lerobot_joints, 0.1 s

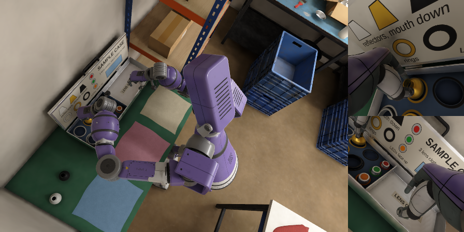R joints 53 24 -17 126 28 -105 21, 485 -151 142, 0 0 -100, 98 20 0, 22, tips 15 21 124, 15 73 125, 6 44 74, -10 40 66. L joints 100 28 -86 87 -140 85 -90, 612 119 80, 0 0 -100, -88 -48 0, 9, tips 15 -30 124, 16 -62 126, 7 -45 63, -10 -42 56. Torso joints 441. Base. Camera 253 411 1175, -3 -45 -89, -87 -42 25
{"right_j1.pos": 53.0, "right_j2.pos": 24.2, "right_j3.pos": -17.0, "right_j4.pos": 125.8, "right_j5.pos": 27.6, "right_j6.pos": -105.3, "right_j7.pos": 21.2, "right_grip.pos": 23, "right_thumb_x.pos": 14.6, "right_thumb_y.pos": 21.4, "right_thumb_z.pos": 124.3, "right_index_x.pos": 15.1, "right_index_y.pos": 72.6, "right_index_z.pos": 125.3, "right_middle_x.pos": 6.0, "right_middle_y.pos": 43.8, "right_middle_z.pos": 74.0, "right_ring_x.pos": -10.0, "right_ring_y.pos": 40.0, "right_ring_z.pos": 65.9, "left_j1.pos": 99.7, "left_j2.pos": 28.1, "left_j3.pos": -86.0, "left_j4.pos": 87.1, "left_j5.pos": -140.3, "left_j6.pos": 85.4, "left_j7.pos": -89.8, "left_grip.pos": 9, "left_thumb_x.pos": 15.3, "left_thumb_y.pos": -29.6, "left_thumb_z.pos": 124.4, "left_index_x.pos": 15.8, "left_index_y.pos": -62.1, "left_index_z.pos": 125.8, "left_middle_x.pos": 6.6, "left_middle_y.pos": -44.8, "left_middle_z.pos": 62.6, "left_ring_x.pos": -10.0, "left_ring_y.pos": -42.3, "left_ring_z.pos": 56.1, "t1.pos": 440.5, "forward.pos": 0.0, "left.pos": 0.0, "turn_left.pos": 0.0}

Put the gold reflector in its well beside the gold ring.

{"right_j1.pos": 53.0, "right_j2.pos": 24.2, "right_j3.pos": -17.0, "right_j4.pos": 125.8, "right_j5.pos": 27.6, "right_j6.pos": -105.3, "right_j7.pos": 21.2, "right_grip.pos": 23, "right_thumb_x.pos": 14.7, "right_thumb_y.pos": 22.0, "right_thumb_z.pos": 124.4, "right_index_x.pos": 15.0, "right_index_y.pos": 71.7, "right_index_z.pos": 125.2, "right_middle_x.pos": 5.9, "right_middle_y.pos": 44.0, "right_middle_z.pos": 74.3, "right_ring_x.pos": -10.0, "right_ring_y.pos": 39.9, "right_ring_z.pos": 66.0, "left_j1.pos": 99.5, "left_j2.pos": 28.1, "left_j3.pos": -86.1, "left_j4.pos": 87.0, "left_j5.pos": -140.5, "left_j6.pos": 85.1, "left_j7.pos": -89.7, "left_grip.pos": 0, "left_thumb_x.pos": 15.9, "left_thumb_y.pos": -39.7, "left_thumb_z.pos": 121.5, "left_index_x.pos": 16.7, "left_index_y.pos": -53.3, "left_index_z.pos": 123.0, "left_middle_x.pos": 6.5, "left_middle_y.pos": -44.3, "left_middle_z.pos": 63.2, "left_ring_x.pos": -10.0, "left_ring_y.pos": -41.9, "left_ring_z.pos": 56.4, "t1.pos": 440.5, "forward.pos": 0.0, "left.pos": 0.1, "turn_left.pos": 0.0}
